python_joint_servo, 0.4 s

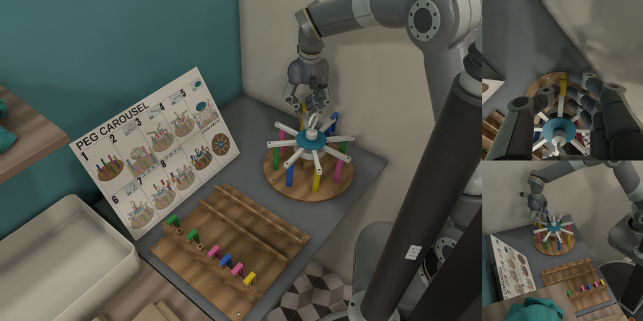R joints -39 27 -1 93 -19 62 93, 546 357 142, 12 3 -99, 33 -94 1, 8, tips 0 -16 177, 30 20 178, 0 16 177, -30 20 178. Torso joints 679. Base. Camera -388 292 847, 68 20 -71, 24 -97 -4
arm.servo_j([-0.674, 0.475, -0.025, 1.632, -0.337, 1.075, 1.626])
arm.gripper.move(0.008)
arm.move_thumb(0.000, -0.016, 0.177)
arm.move_index(0.030, 0.020, 0.178)
arm.move_middle(0.000, 0.016, 0.177)
arm.move_ring(-0.030, 0.020, 0.178)
torso.move(0.679)
base.move(0.000, 0.000, 0.000)

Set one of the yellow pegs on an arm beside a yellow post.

arm.servo_j([-0.675, 0.481, -0.028, 1.641, -0.332, 1.058, 1.640])
arm.gripper.move(0.000)
arm.move_thumb(0.000, -0.013, 0.176)
arm.move_index(0.030, 0.021, 0.178)
arm.move_middle(0.000, 0.011, 0.175)
arm.move_ring(-0.030, 0.021, 0.178)
base.move(0.000, 0.000, 0.001)
